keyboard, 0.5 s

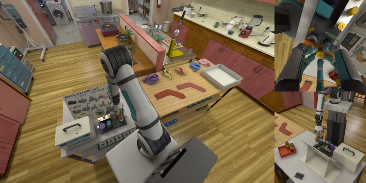R -171 850 464, 0 100 0, 9 0 100, 33, tips 0 -24 146, 24 -7 146, 15 20 147, -15 20 147, -23 -8 147. Base. Camera 1018, 0 77 64, 100 0 0

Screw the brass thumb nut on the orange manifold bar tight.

> f1 x26 thumb 0 8 0 index -8 3 0 middle -6 -8 0 ring 5 -8 -1 little 8 3 1
